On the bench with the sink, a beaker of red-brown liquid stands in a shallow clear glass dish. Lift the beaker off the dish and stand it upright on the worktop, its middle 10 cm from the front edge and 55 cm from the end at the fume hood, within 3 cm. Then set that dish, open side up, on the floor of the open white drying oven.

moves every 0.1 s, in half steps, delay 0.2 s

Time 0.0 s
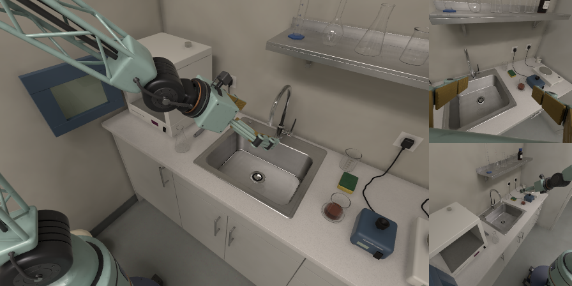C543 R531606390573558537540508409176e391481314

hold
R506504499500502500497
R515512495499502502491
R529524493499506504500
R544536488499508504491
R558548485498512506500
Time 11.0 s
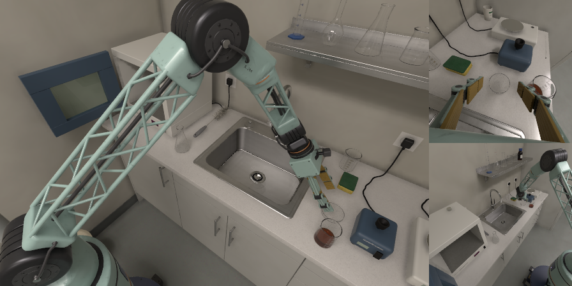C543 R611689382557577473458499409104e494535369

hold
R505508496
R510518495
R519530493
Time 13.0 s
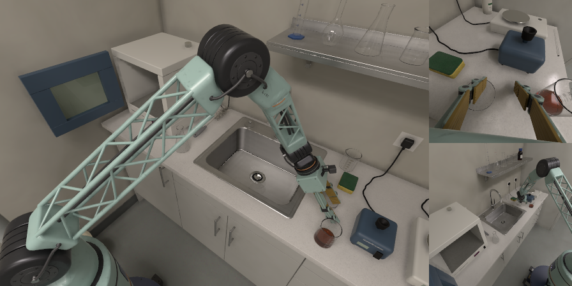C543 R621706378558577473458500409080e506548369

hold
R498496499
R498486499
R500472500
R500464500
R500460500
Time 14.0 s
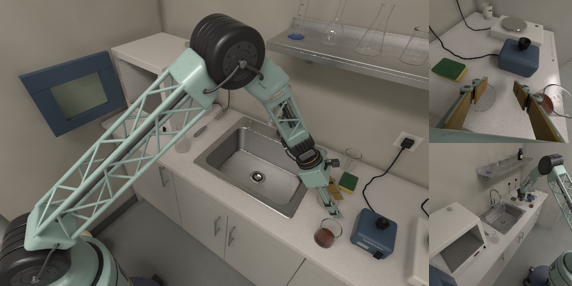C543 R621696378558577473458500409080e502541367

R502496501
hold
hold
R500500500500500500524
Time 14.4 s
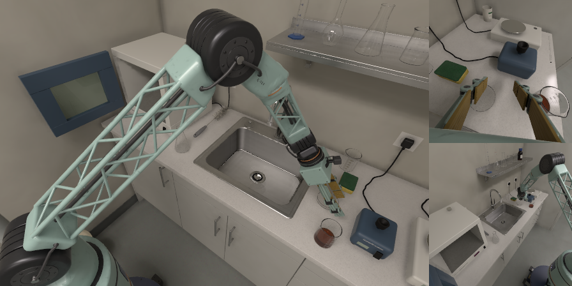C543 R621694378558577473458500409080e501541367

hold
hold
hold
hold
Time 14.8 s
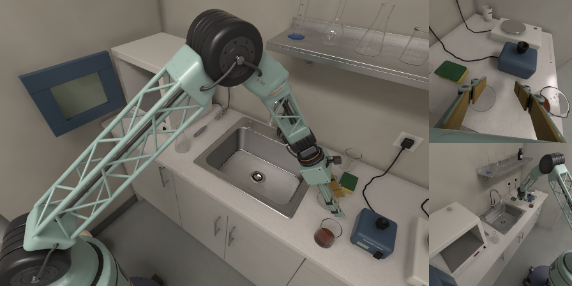C543 R621694378558577473458500409100e501541367

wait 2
R499502509500498500500
R496508521
R495514537500496500500
R494518549500496500500
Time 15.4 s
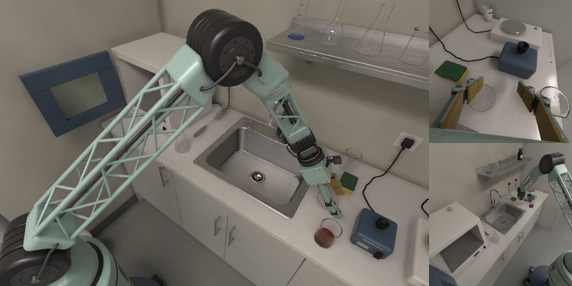C543 R621694379558577474459500409104e501541368

R495524552500494500500
R496530550500494500500
R501536534
R507536519501498498500
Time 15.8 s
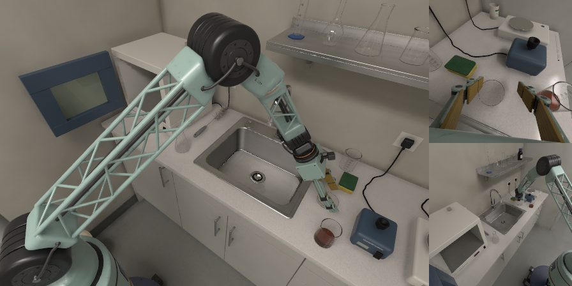C543 R619699389559577475462500408104e502545374

R509532508
R508522503
hold
R501504498
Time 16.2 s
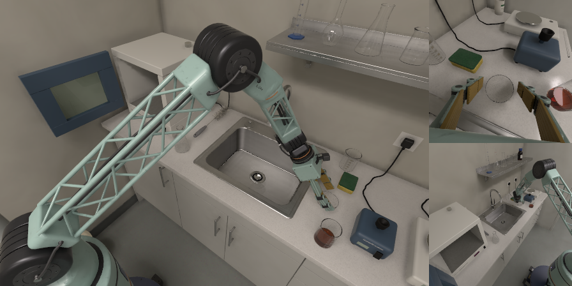C543 R621706393560576476463500407104e504551377

hold
R500500500500498500476
hold
R500498500500500500500
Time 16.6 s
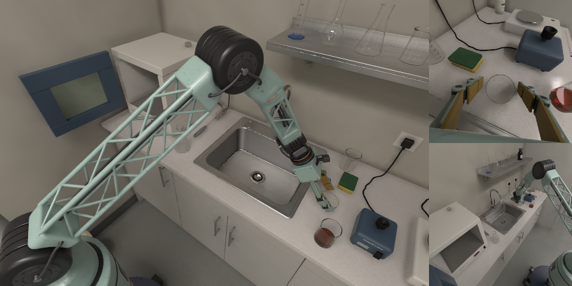C543 R621707393560577476463500407104e505551376

hold
hold
hold
hold
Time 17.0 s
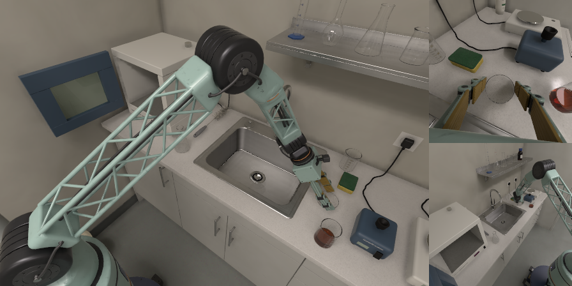C543 R621706393560576476463500407087e505551376

R500492500
R500484500500500500490
R500472500
R500464500
R500458500
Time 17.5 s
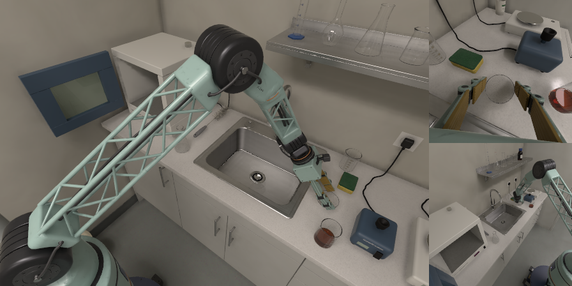C543 R621704393560576477464500407086e503549376

R500460500
R500470500
R500478500
R500488500
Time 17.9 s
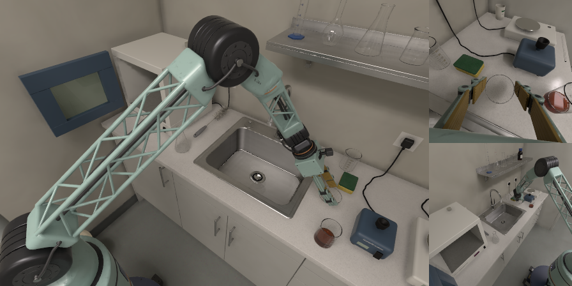C543 R621696393560577477463500407086e500544374

hold
hold
hold
R492492505
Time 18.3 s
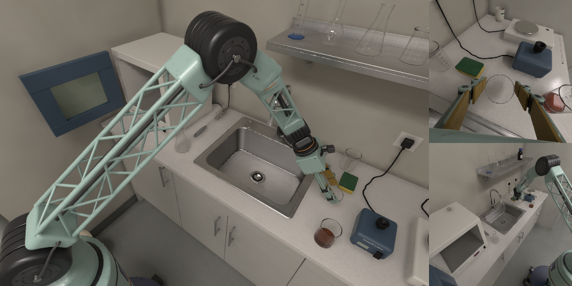C543 R621694393560577476463500407086e500543374

R482484510500498500500
R466470516500496500500
R454460523499494502500
R439446527499492502500
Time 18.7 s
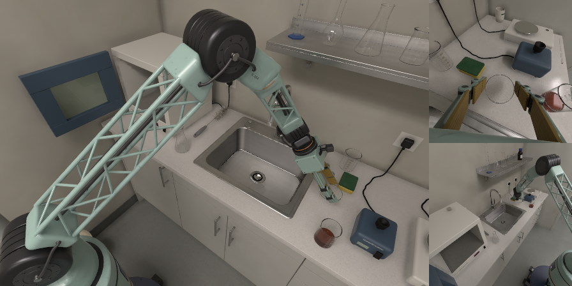C543 R618692394560576477464500407086e496540374

R429440532501492503500
R421436537501490503500
R417436539498490503500
R413442539498488503500
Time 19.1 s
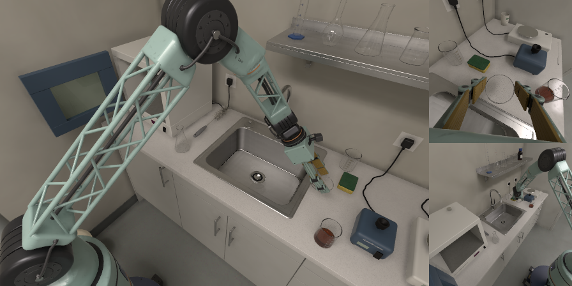C543 R605680401562576482471501404086e483527373

R410446539501488503500
R408450538501488503500
R405456539499488504500
R403462539498486503500
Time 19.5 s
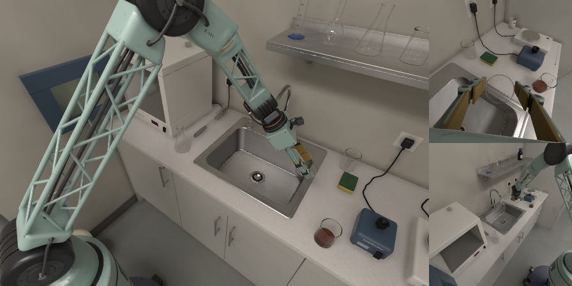C543 R587668409564576487480501402086e467515372

R400468540499484502500
R397474540501484503500
R396480539499484504500
R396486539499484504500
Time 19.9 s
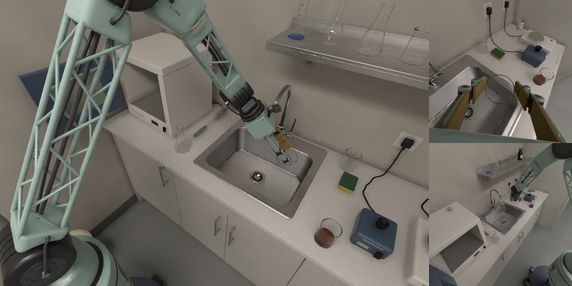C543 R566660417565575494491500400086e451506371

R394490538499484504500
R395496536499482504500
R394500538499482504500
R392502537501482503500
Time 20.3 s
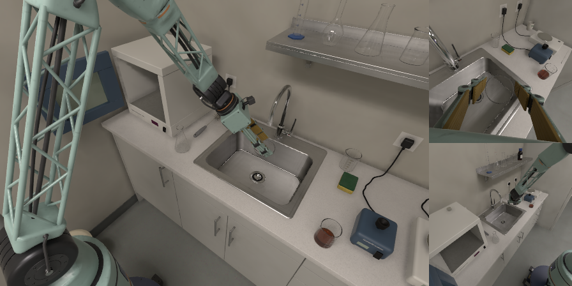C543 R544657426565576502503500400086e438500369

R392500537501480503500
R393500535499480504500
R393500535499480504500
R394502538499478504500
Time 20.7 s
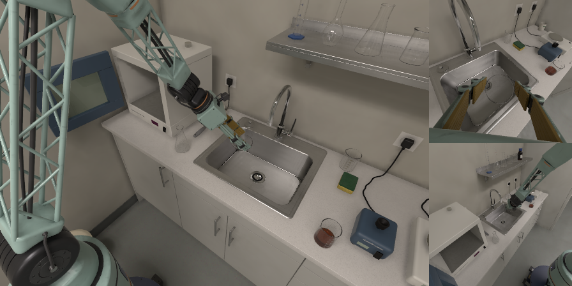C543 R521656434565575511517500401086e426496368

R394500538499476504500
R394500538499476504500
R392500537499478504500
R394500538499476504500
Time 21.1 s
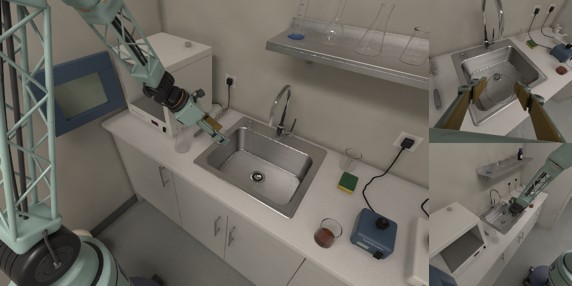C543 R498656442562576520532499405086e415493367

R392500537499476504500
R394500538502474504500
R393500540501474503500
R394500541499474504500
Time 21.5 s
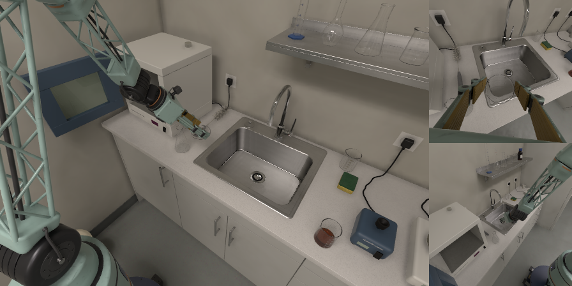C543 R476656449558576530547499412086e405491365

R393500543499474504500
R395502544499474504500
R396504546502472504500
R397506552501472506500
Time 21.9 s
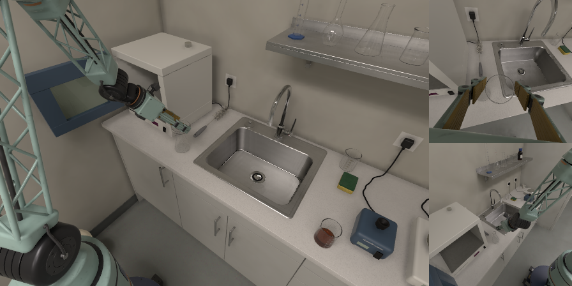C543 R453656458552576539561498421086e397490365

R400506554499474504500
R402508558501474503500
R403510561501474503500
R404510566502474504500
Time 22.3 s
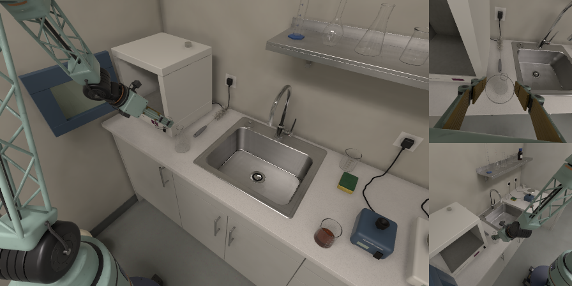C543 R432657468544577547574498433086e390491369

R406512567502476504500
R410514572502476504500
R413514575501476503500
R419518576501478503500
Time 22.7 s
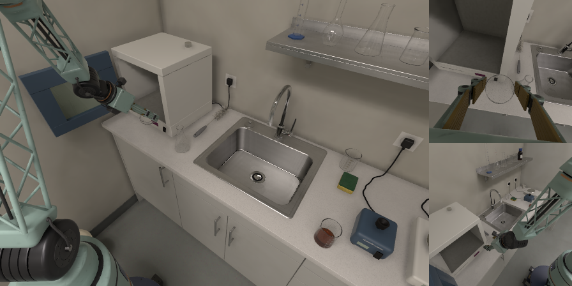C543 R412660481536576554584499446086e384494376

R425518578502480504500
R437516571503484502500
R450514558503488502500
R464508544503490502500
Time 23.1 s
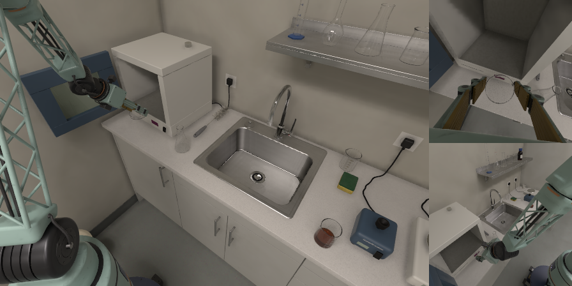C543 R396664496528577557591499458086e379499387

R478506531
R489502517502496501500
hold
hold
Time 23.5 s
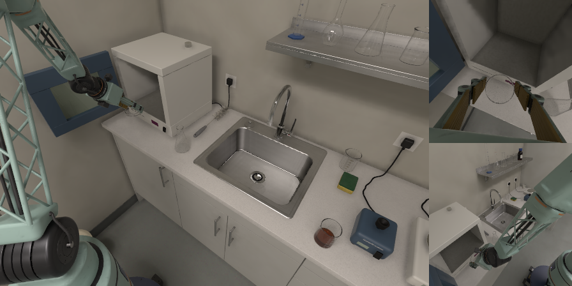C543 R389666504524577559593500462086e377502391

hold
R506504509
R512510518
R520518532
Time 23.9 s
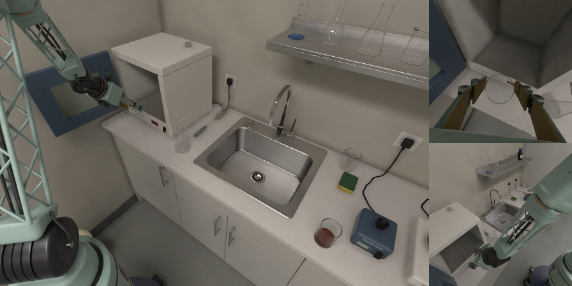C543 R389666505524577560593500463086e377502391

R528524542
R537530553
R542530563
R543530569
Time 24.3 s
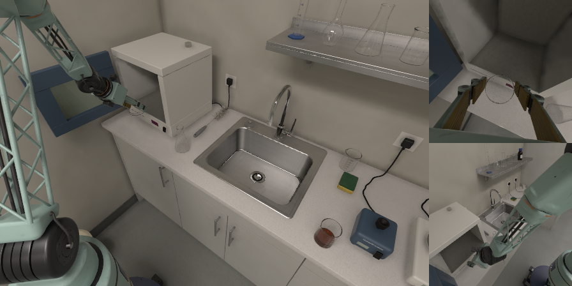C543 R394670512524577559593500463086e380507400

R545526570
R548520572
R548516572
R546512568
